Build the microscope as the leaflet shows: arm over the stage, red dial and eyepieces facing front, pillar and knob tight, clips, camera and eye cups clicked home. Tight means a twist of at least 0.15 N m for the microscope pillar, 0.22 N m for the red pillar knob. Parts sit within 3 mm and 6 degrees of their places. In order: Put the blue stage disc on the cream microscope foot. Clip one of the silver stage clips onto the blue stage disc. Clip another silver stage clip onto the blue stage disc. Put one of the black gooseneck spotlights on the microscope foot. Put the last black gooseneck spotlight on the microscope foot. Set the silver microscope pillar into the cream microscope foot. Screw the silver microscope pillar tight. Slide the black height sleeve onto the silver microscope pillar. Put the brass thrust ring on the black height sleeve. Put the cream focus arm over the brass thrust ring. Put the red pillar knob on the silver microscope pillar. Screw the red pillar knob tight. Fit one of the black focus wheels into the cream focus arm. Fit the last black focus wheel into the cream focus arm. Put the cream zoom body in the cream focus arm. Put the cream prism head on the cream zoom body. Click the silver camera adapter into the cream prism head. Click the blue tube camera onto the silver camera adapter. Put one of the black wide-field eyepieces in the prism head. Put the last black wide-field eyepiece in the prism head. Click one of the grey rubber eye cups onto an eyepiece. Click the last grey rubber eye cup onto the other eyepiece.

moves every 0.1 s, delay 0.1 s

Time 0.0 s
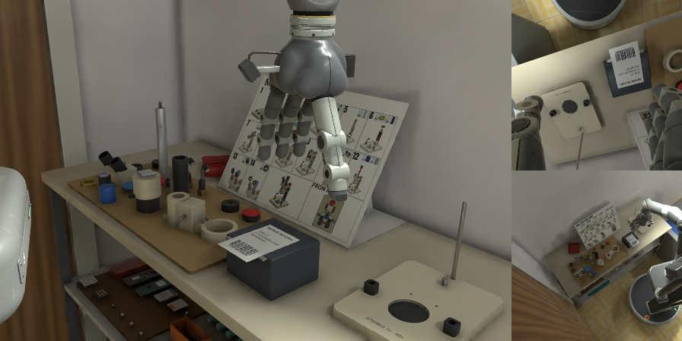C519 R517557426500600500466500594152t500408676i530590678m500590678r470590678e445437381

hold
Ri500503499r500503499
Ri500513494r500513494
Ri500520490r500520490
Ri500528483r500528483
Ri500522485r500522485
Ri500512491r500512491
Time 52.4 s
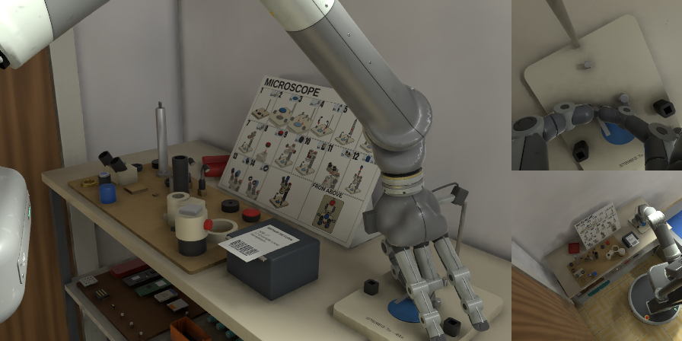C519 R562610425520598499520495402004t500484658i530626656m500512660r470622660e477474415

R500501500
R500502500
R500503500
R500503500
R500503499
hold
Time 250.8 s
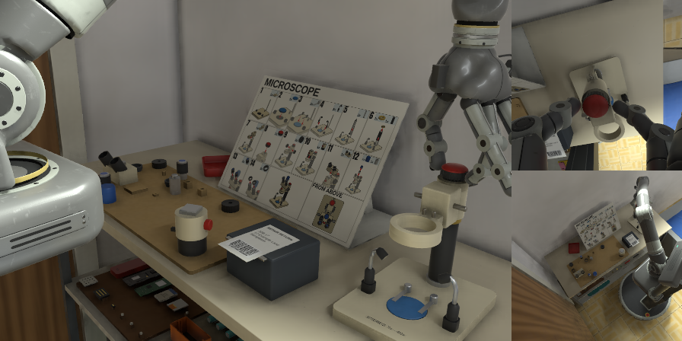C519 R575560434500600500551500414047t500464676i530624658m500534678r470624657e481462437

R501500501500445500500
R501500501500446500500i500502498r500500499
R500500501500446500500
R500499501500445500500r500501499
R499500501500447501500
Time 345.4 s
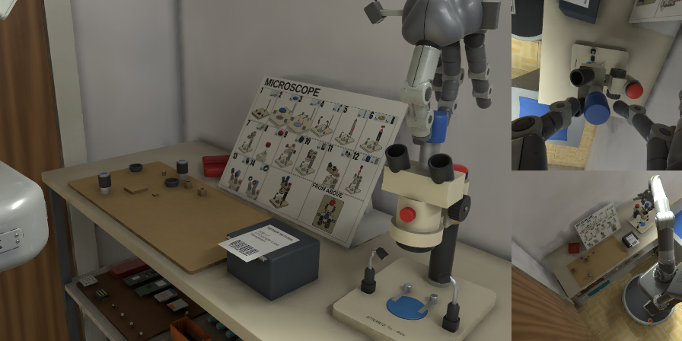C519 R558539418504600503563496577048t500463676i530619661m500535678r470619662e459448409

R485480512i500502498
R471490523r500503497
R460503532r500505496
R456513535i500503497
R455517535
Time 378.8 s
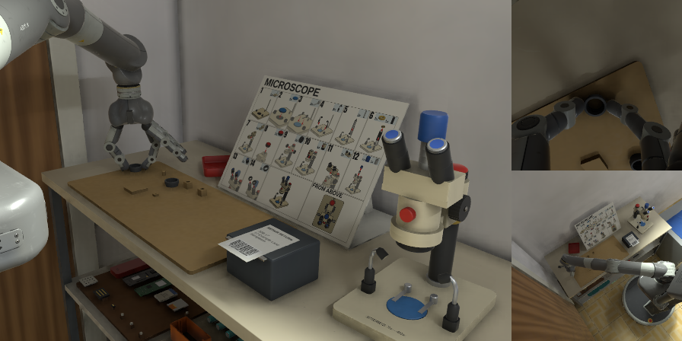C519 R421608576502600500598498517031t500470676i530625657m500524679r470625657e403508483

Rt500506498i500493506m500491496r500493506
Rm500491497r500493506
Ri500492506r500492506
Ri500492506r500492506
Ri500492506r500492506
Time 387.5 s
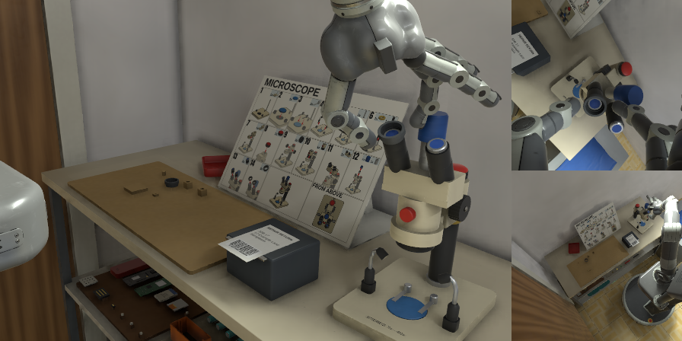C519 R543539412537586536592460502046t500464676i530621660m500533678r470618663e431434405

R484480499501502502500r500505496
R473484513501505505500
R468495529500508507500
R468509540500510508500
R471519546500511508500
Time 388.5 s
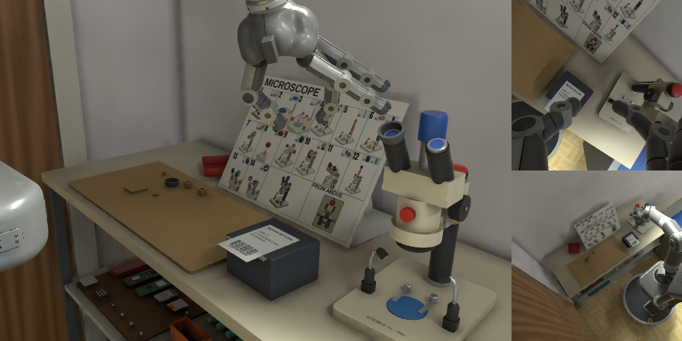C519 R514545445528592526594480472046t500464676i530625657m500533678r470625657e416430395

R470521547499511507500
R470520546500512507500e496506536
R471521546500512506500
R471521547499512506500
R471520546499512506500
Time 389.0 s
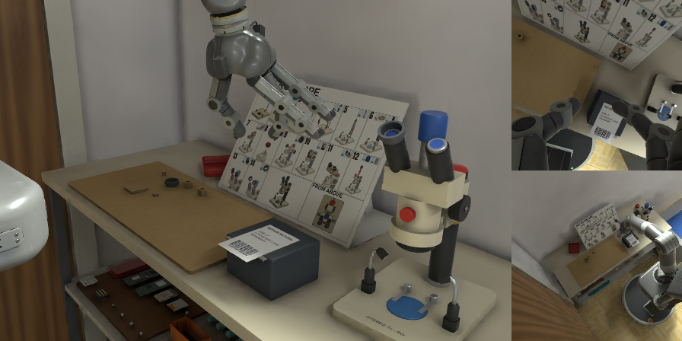C519 R498557471521596519587491451046t500464676i530625657m500533678r470625657e415433414

R471520546499511506500
R471521546499511505500
R470521547499512505500
R470521546499512505500
R471521546499512505500
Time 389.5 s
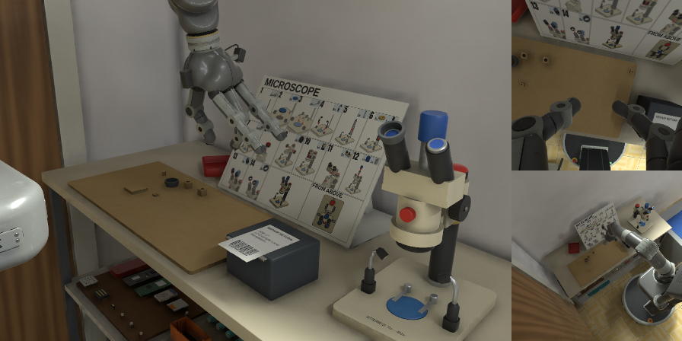C519 R481568497514598512573497432046t500464676i530625657m500533678r470625657e408442437

R472521546499511505500
R472521546498511505500e485531536
R471520546498512504500
R471521546498512504500
R471521546498512504500
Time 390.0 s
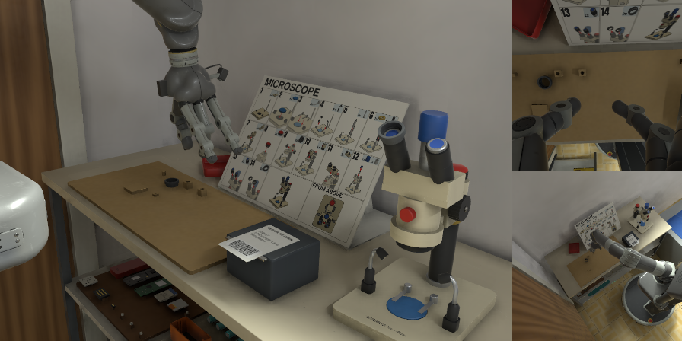C519 R465580523508600504556499417046t500464676i530625657m500533678r470625657e400459458

R472521546498512504500
R473521543498511504500
R477521537499509503500
R484521527499507502500
R491520516500504501500
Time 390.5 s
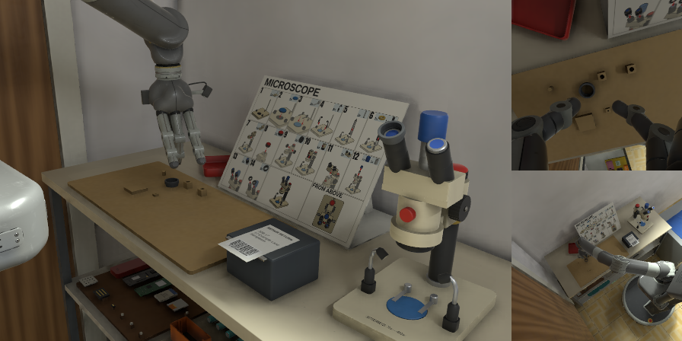C519 R450592546502600498537497407046t500464676i530625657m500533678r470625657e397480473

R496515508501502501500
hold
hold
hold
hold
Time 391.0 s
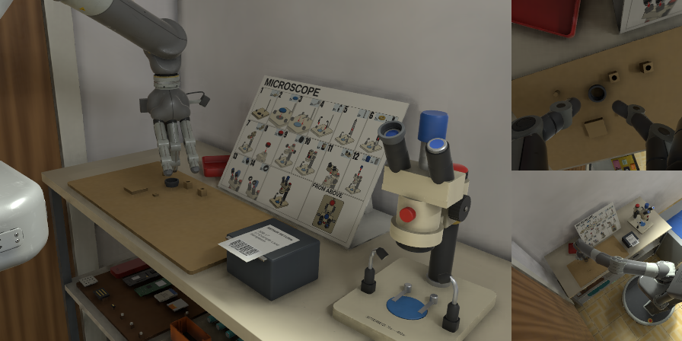C519 R449597549501600498534498406046t500464676i530625657m500533678r470625657e398487476

R501514500t500499500m500501500
R502526499
R502527499
R502519500
R501510499
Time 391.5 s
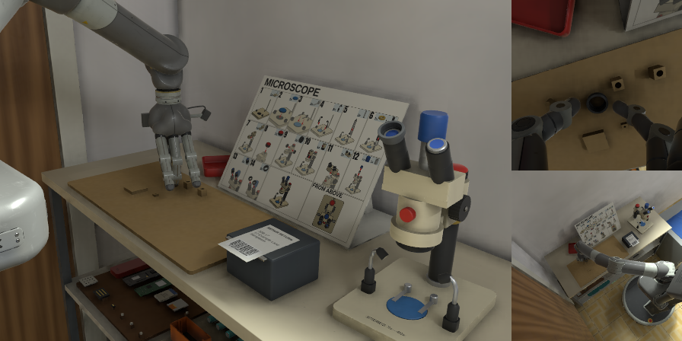C519 R449607549500600498534498406047t500464676i530625657m500534678r470625657e399491478

R500503500
hold
hold
Rt500504500m500495500
hold
Rt500504500m500495500
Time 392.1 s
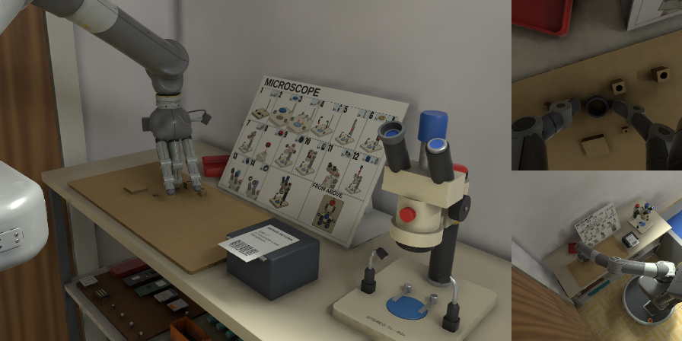C519 R449608549500600498534498406044t500465676i530625657m500532678r470625657e399492478

Rt500505500m500495500
Rm500495500
Rt500505500m500495500
Rt500505500m500495500
Rt500505500m500495500
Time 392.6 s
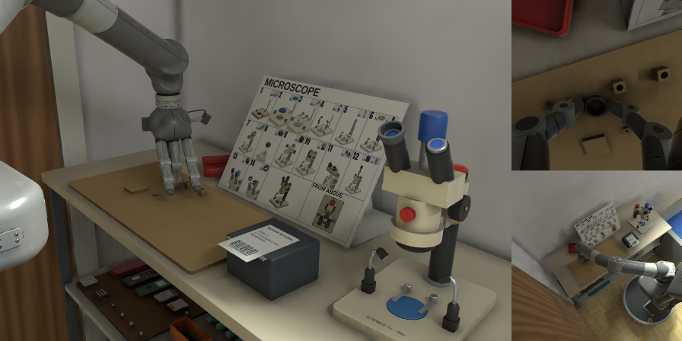C519 R449608549500600499534499406033t500469676i530625657m500525678r470625657e399492478

Rt500505500m500495500
Rt500502499m500497499
Rt500505498i500497502m500493497r500497502
Rt500506498i500492506m500491497r500493506
Ri500493506m500492497r500493506
Rt500507499i500492506r500492506
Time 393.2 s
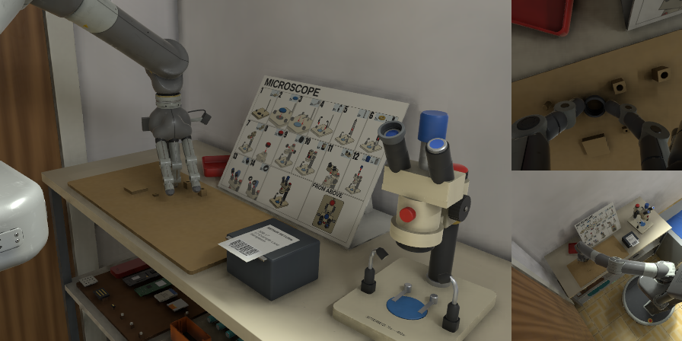C519 R449608549500600499534499406028t500470676i530621660m500522678r470621660e399492478

Ri500492506r500492506
Rt500507498i500492506r500492506
Ri500492505r500492505
Ri500492505r500492505
Ri500493504r500493504
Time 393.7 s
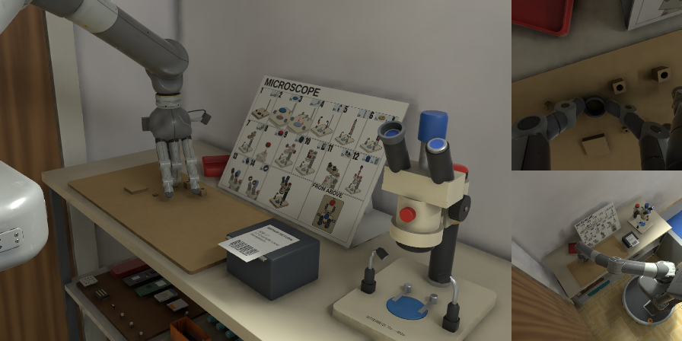C519 R449608549500600499534499406028t500470676i530609669m500522678r470610669e399492478

R501494499i500493504r500492504
R501483498
R505471492500500499500i500495502r500494503
R512463481501500498500r500494502
R520462470502501498500i500497501
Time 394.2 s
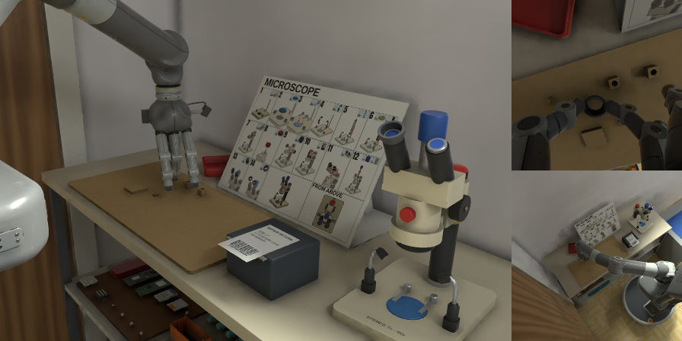C519 R450601547501600498534498406028t500471676i530599675m500522678r470599674e398487476

R526467461502501498500i500497501
R529472456502500497500
R530474455503500497500
R530474455503501497500e503468475
R530473454502501497500
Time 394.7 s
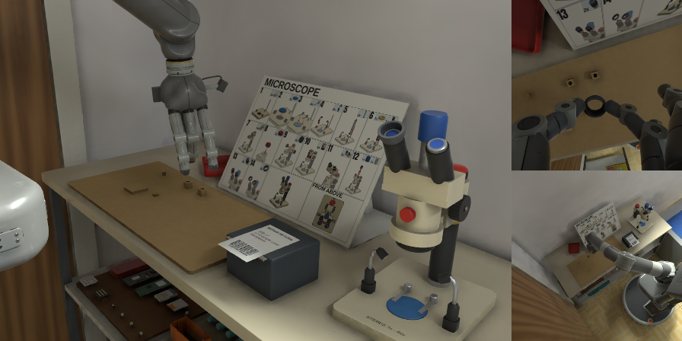C519 R464584526506600505534502406028t500471676i530595676m500522678r470594676e398465463

R530473455502501497500
R530473455502501497500
R530474454502501497500
R530474455502501497500
R530473455502501496500
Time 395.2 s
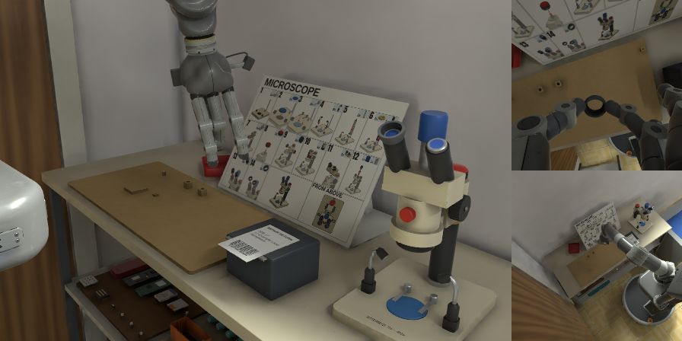C519 R480569501512599510532506405028t500471676i530595676m500522678r470594676e403449447

R530473455503501496500
R529474455503501497500
R530474455502501497500
R530474455502500497500
R530474455503500497500
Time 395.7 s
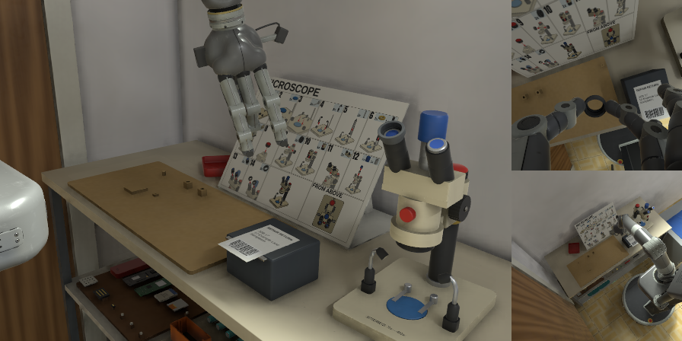C519 R497554476518597516531510406028t500471676i530595676m500522678r470594676e408437426

R530474454503501497500
R530474455502501497500
R530473456502501497500
R530473456503501497500
R529474455503501497500
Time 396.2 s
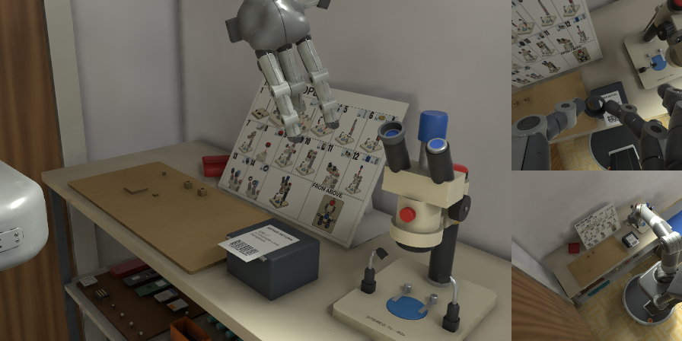C519 R514539451524595522531514406028t500471676i530595676m500522678r470594676e414431405

R530474455503501497500
R530474455503501497500
R530474455503501497500
R529474456503501497500
R529475457503501497500
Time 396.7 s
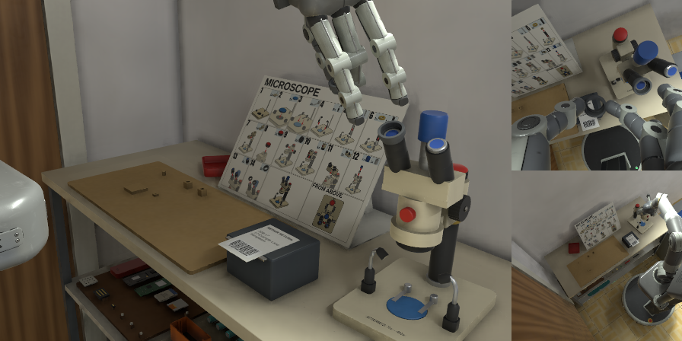C519 R530525426529591528531518407028t500471676i530595676m500522678r470594676e417430396

R529476457503501497500e520507525
R530478455503501497500e529512535
R527492460503500497500e536515532
R521520471502500498500e535514520
R514541484e529512511
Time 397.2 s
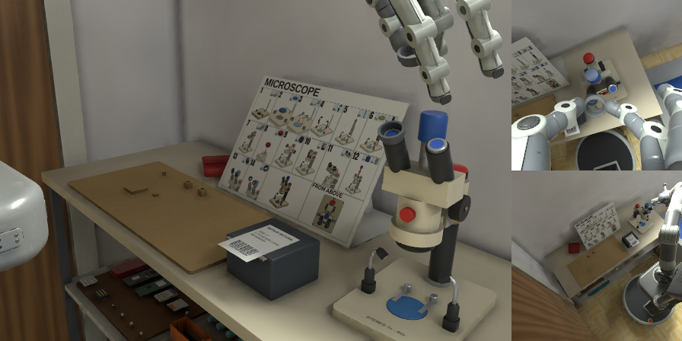C519 R546513402534588533531522408028t500471676i530595676m500522678r470594676e430435410

R509546497501501499500e523511511
R507541506
R506532509
R505520508
R502509504
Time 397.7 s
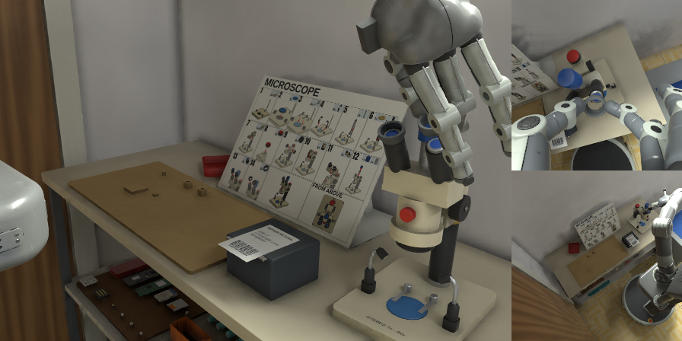C519 R552534400535587535531524408028t500471676i530595676m500522678r470594676e443441416

hold
R499500501
hold
hold
Rt500507498i500501500m500490497r500502500
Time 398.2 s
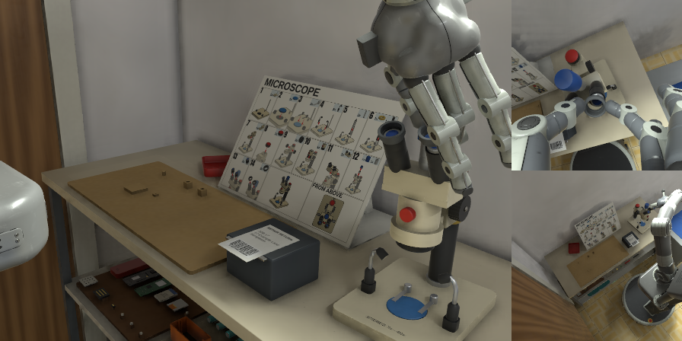C519 R552537401535587534531524408028t500471676i530595676m500522678r470594676e444442417

R501501499t500511497i500502499m500484495r500503499
R502502498t500514496i500501500m500480493r500502500
R502503499r500499500
R502504501i500499501
R502504502i500498501r500498501
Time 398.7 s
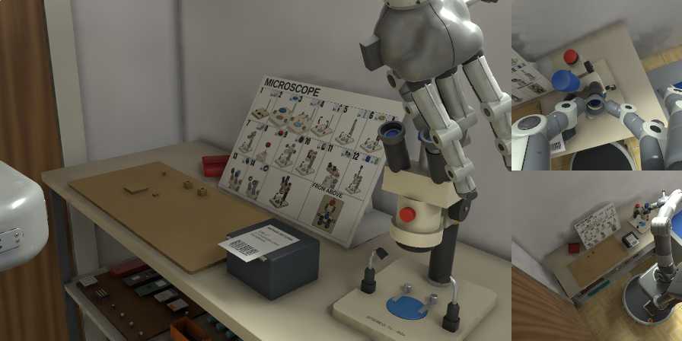C519 R553538401535587534531524408027t500472675i530597676m500522678r470596676e445442417

R502504502m500480492
R501504501
R501504501
R502504502
R502505502
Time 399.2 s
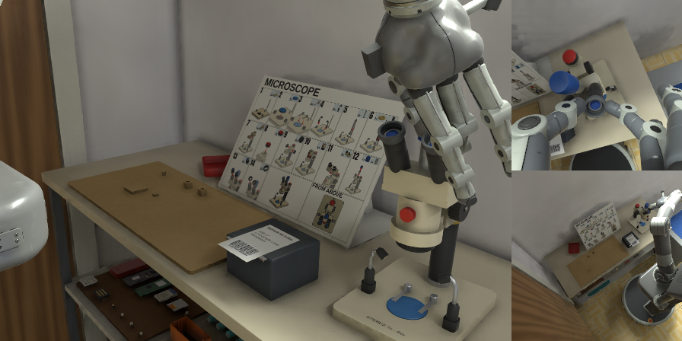C519 R554539401536587534531524408026t500472675i530595676m500521677r470595676e446443418

hold
hold
R501501500
hold
hold
hold
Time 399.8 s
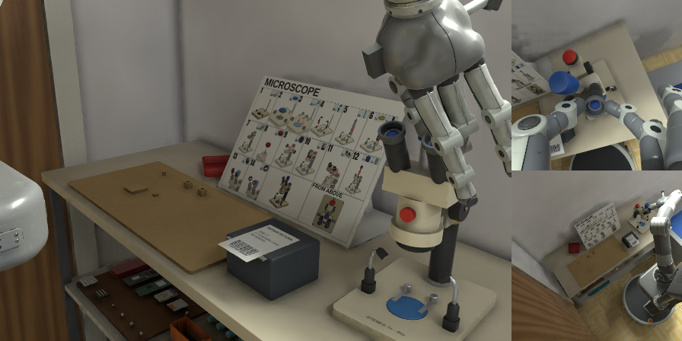C519 R554539401535587534531524408026t500472675i530595676m500521677r470595676e447443418

R500500500
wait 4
Rt500507498m500490497
Rt500501500m500499500
Rt500498500m500501500
Rt500497500m500502500
Rt500496500m500503500
Rt500493500i500508496m500510500r500509496
Ri500517491r500517491
Rt500498500i500520488r500520488
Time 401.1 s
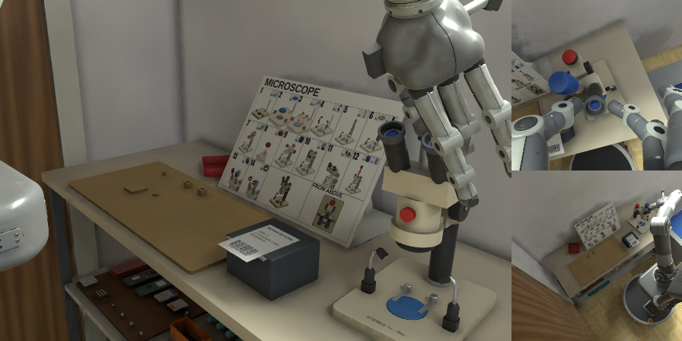C519 R554540401535587534531524408040t500466676i530599675m500529678r470599674e447443418

Ri500519487r500519487
Rr500513490
R498496499i500509493r500508493
R495489496i500505496r500504497
R487479493499500501500i500503497r500505496
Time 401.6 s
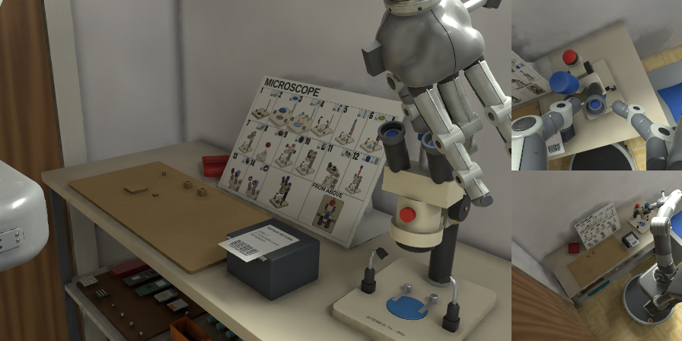C519 R553538401536587534531524408046t500464676i530622659m500533678r470620661e446443418

R477471491496499504500
R470468493493499507500i500502498r500502498
R466470495491500510500i500504496
R466473497491500511500r500502498e475493500
R470476497491500510500
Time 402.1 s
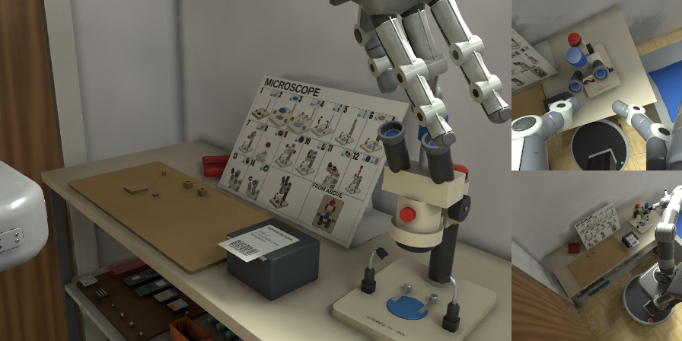C519 R539523397526593524528517406046t500465676i530622660m500533678r470622659e432436413

R476481498492499508500i500503497
R481486498494499507500
R487491499497500505500
R495496500499500503500
R499499500i500503497
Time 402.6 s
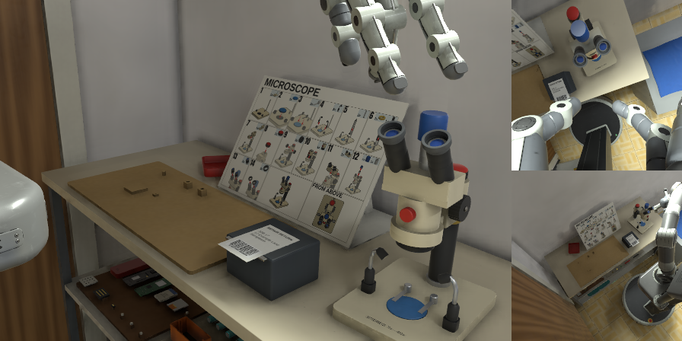C519 R528515395516598515527510404046t500465676i530621660m500533678r470623659e423434413

hold
hold
Ri500503497
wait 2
Ri500503497
hold
Ri500503497
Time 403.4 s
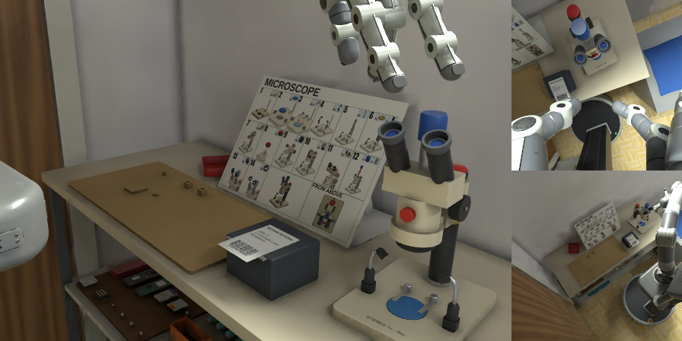C519 R528515395515598515527510404046t500465676i530618663m500533678r470623659e424434413

Ri500507494
hold
Ri500508493
Ri500503497
hold
hold
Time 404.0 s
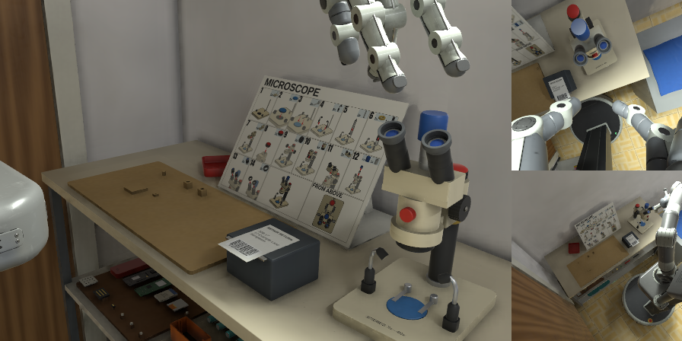C519 R528515395515598514527510404046t500465676i530625657m500533678r470623659e424434413

done
